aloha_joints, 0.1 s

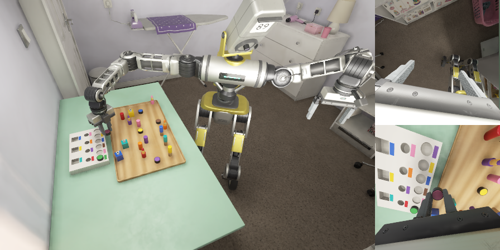R joints 85 91 -90 87 -89 84 -68, 348 -560 93, 0 1 -100, -90 44 1, 27. L joints 20 110 6 120 120 -102 31, 282 372 297, 0 0 -100, 0 -100 0, 110. Torso joints 338. Base. Camera 974 -52 781, -73 -13 -67, -19 98 3
[0.344, 1.925, 0.101, 2.097, 2.101, -1.775, 0.538, 1.00, 1.479, 1.588, -1.579, 1.514, -1.556, 1.474, -1.192, 0.24, 0.338, 0.000, 0.000, 0.000]

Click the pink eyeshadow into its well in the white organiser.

[0.344, 1.925, 0.101, 2.097, 2.101, -1.775, 0.537, 1.00, 1.566, 1.402, -1.661, 1.298, -1.543, 1.481, -1.223, 0.00, 0.338, 0.000, 0.000, 0.000]
